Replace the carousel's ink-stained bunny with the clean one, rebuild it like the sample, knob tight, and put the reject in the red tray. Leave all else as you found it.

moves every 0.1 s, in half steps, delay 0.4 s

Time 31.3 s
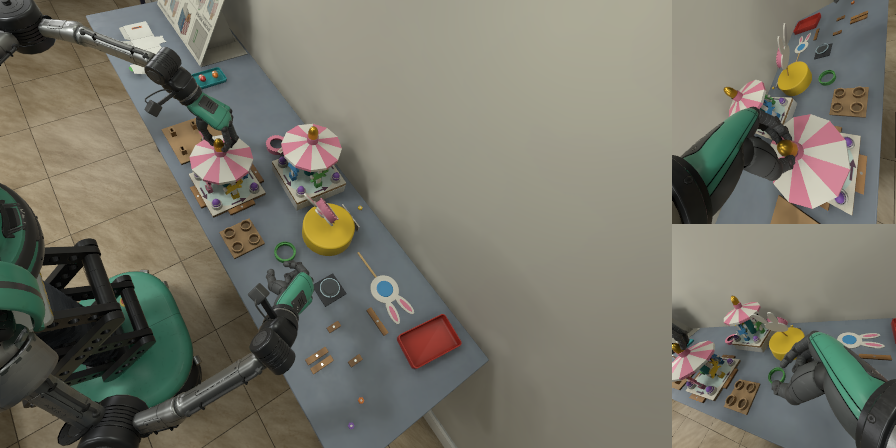C560 R492691326457560567584500555012t515527624i515566625m506544574r490540566l479539560e424700248 L445691412499600500400499505019t514470624i524436625m506437625r490460558l479460553e343642443

L504496497503392499500t504479493r500499499l500499499e588484457
L503496499503392499500
L503496499504392500500e586478440
L503494499503418502500t502489497i499506498m500505498e565462445
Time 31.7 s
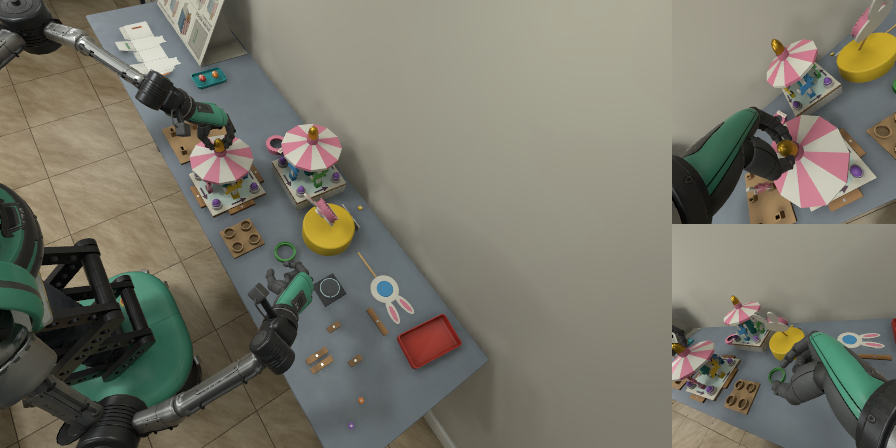C560 R492691326457560567584500554012t515527624i515566625m506544574r490540566l479539560e424700248 L445691412499600499419499441019t514470624i524436625m506437625r490459557l479459552e351640440

L502494501502462501500t499500500i500501500m500500501l500501500
L499494502501492498500t500501500i500499500m500499500e505480491
L499496502502504501500t500501500i500498500m500499499e498476495
L500498500502528501500t501501500i500498500m500498499e484480507
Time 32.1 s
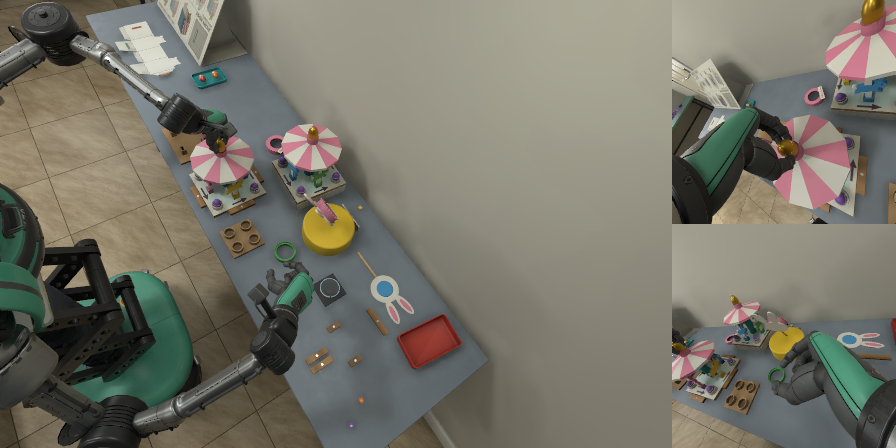C560 R492691326457560567584500554012t515527624i515566625m506544574r490540566l479539560e425700248 L446691412500600499486499401019t515470624i524436625m506437625r490458556l478458551e369638430

L500500500500568500500t500501500i500497500m500497500
L497500501497596501500t501505500i500496500m500493500r500500503l500500503
L497498501497604501500i500496500r500501504l501501503
L497500501500606500500m500496500r500503505l501501506
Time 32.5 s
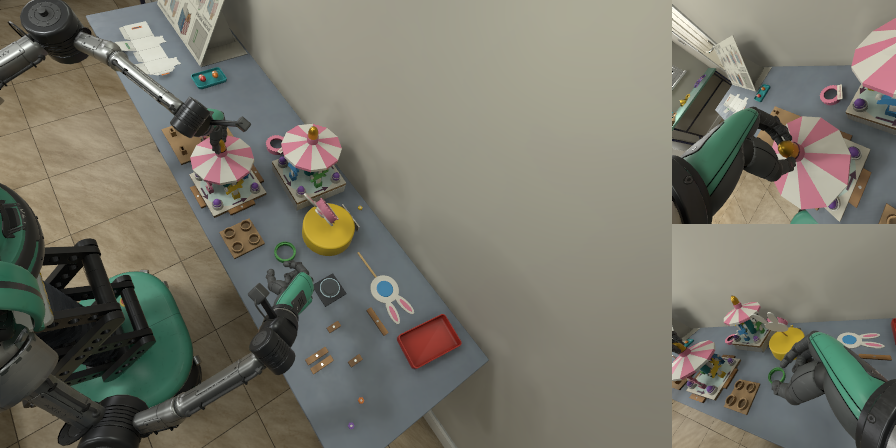C560 R492691326457560567584500554012t515527624i515566625m506544574r490540566l479539560e424700248 L446691412500600500501500400023t514473624i524435625m506436625r490458556l478459551e372632426

L497500501500606500500t500501500r500501506
L497500501497604501500l500501504
L499500502497600501500r500499503l500500502e445518520
L499500502498596499500r500500502l500500502
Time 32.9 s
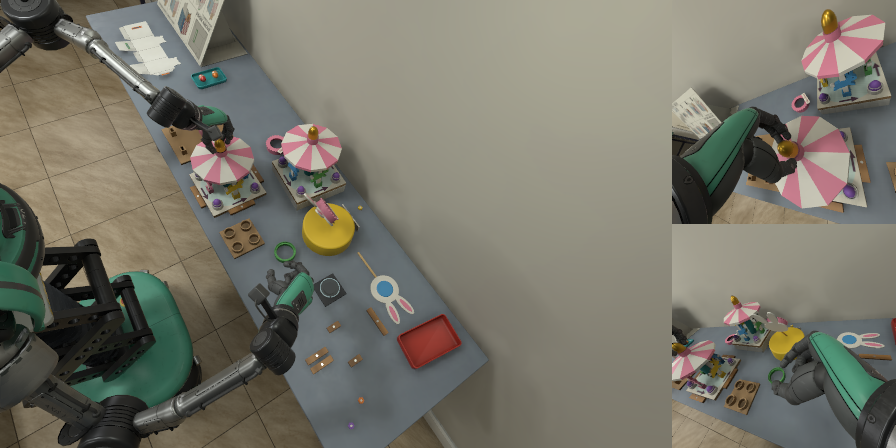C560 R492691326457560567584500554012t515527624i515566625m506544574r490540566l479539560e425700248 L446691412499600500442499418032t515477624i524430625m506429625r490459559l478460553e359632435

L501500503498592499500
L501500503498590499500
L502500501497590501500e520522497
L502500501497590501500
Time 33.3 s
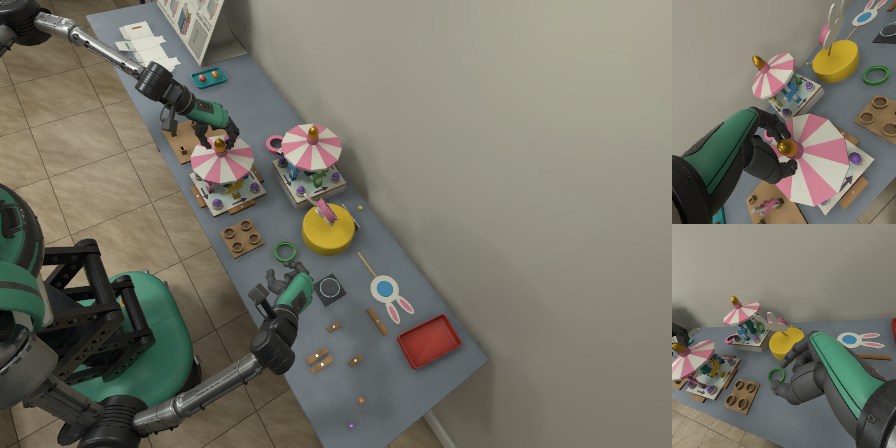C560 R492691326457560567584500554012t515527624i515566625m506544574r490540566l479539560e424700248 L445691412499600500402499482034t515478624i524429625m506428625r490460565l478461558e344636442

L503500499497596501500
L501500498499602502500e576522471
L500500500500606500500
L500498500500606500500
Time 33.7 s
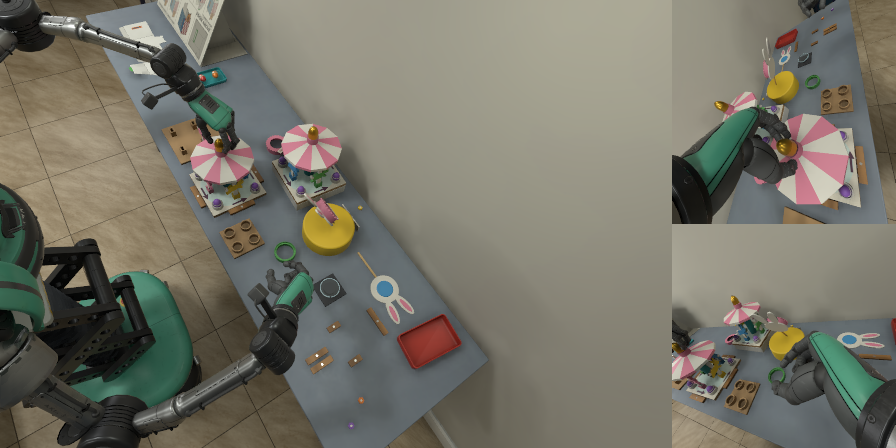C560 R492691326457560567584500554012t515527624i515566625m506544574r490540566l479539560e424700248 L445691412499600501413499549034t515478624i524429625m506428625r490460566l478461560e344641443

L501502498499606502500e601498433
L501498498499606502500
L500496500502578501500t500494500i500506500m500506500
Lt500489500i500511500m500511500
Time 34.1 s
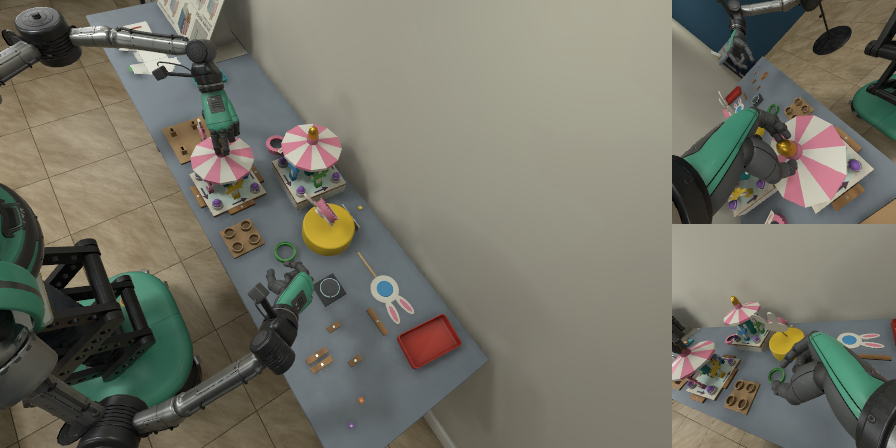C560 R492691326457560567584500554012t515527624i515566625m506544574r490540566l479539560e424700248 L446690413500600500469500595034t515478624i524429625m506428625r490460566l478461560e359646437

Lt500496500i500502500m500501500
L499500502502496501500t501489497i499504498m500504498r500499498l501500498
L499502502502468501500t502481493i498507497m499507496r500500497
L500502500502428501500t503479492i499509497m499510496l501500497e436502558
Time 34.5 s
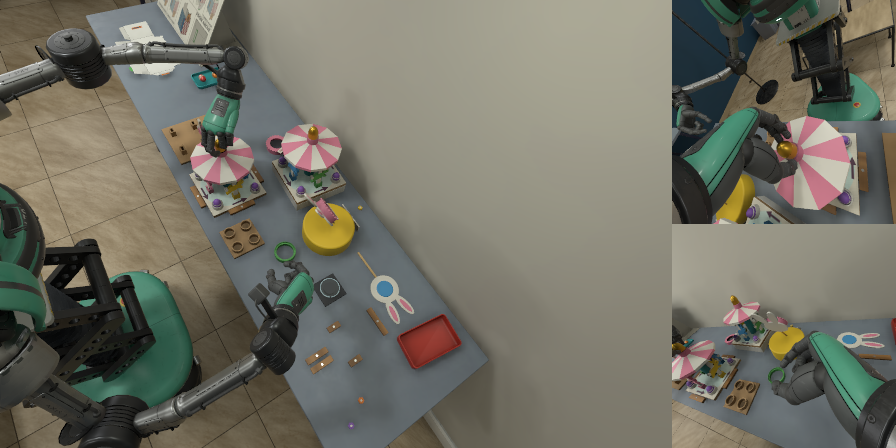C560 R492691326457560567584500554012t515527624i515566625m506544574r490540566l479539560e425700248 L446690412500600499542501591028t515475624i524432625m506432625r490460566l478461560e379646422

L497500501501402498500t502480494r500500497
L497500501501394498500t501481494i499509498m500510497r500500497l500500498e398498569
L499500502501394498500r500500497l500500498
L500500500501394498500t501482494r500500497l500500498e408484542
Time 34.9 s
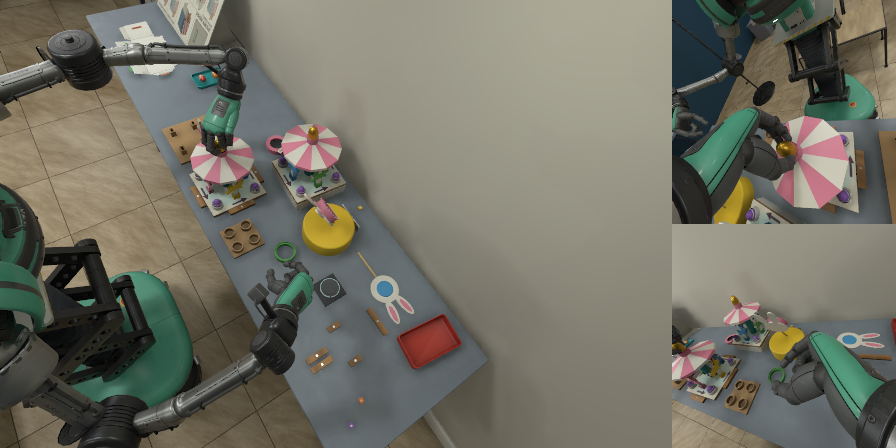C560 R492691326457560567584500554012t515527624i515566625m506544574r490540566l479539560e425700248 L446691412500600500533500595020t515470624i523436624m506434624r490460564l479461558e377646424

L499500502499396497500
L499500502499402497500r499499497l500499498
L501500503501408498500e457458508
L501500503503412499500
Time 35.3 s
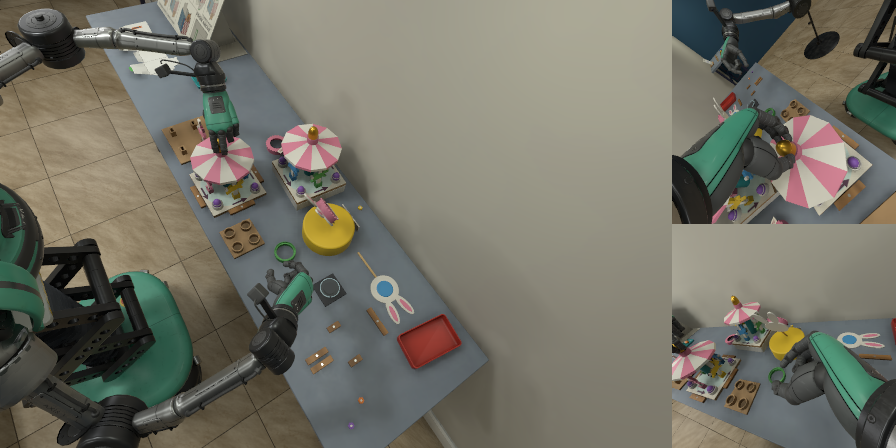C560 R492691326457560567584500554012t515527624i515566625m506544574r490540566l479539560e424700248 L446690412499600501459499591018t515468624i524436625m506434625r491460561l479461555e357645438

L499500502503414499500r500499499l500499498
L500500500500412500500e512490495
L502498501500406500500
L501498503501400498500r500499499
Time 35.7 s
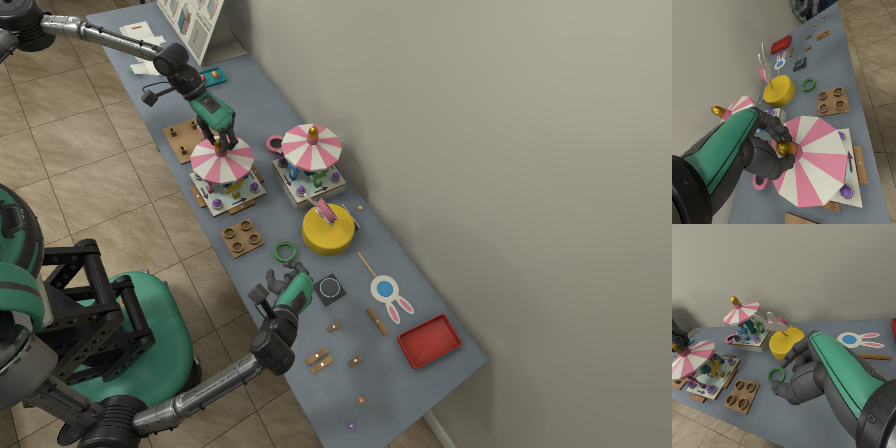C560 R492691326457560567584500554012t515527624i515566625m506544574r490540566l479539560e424700248 L446690412500600500408500539019t515469624i524437625m506434625r490459558l479460553e343639443

L500498500503396499500
L500498500500394500500e580480462
L502500501500394500500
L500498500502392501500e585484446
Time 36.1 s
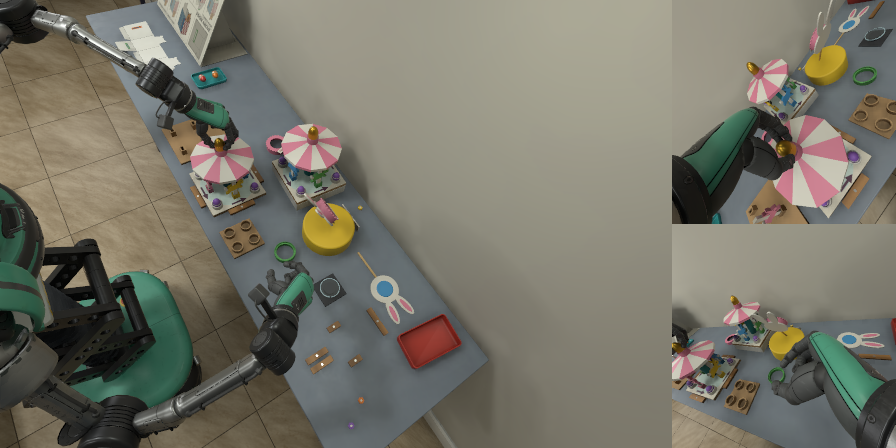C560 R492691326457560567584500554012t515527624i515566625m506544574r490540566l479539560e424700248 L446691412499600500404499474019t515469624i524437625m506434625r490458557l478459551e345635442

L500498500502394501500t501482494r500499500
L498498499503424499500t500492498i499504499m500505499
L498498499502468501500t500501500i500499500m500501500r500501500
L496498503500494500500m500499500r500501500
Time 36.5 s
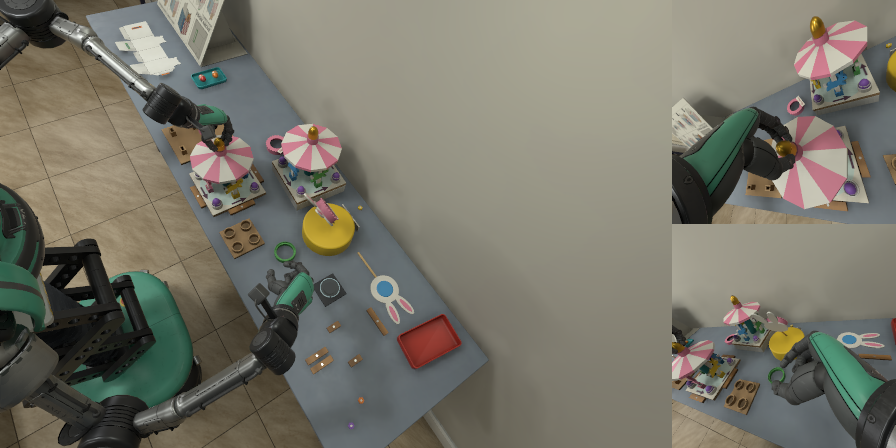C560 R492691326457560567584500554012t515527624i515566625m506544574r490540566l479539560e425700248 L446691412500600499460499409018t515469624i524437625m506434625r490458556l478459551e365631431

Lt500501500i500498500m500498500
L497498501t500501500i500498500m500497500
Lt499502500i500497500m500496500
Lt499505500i500495500r500502502l501502502
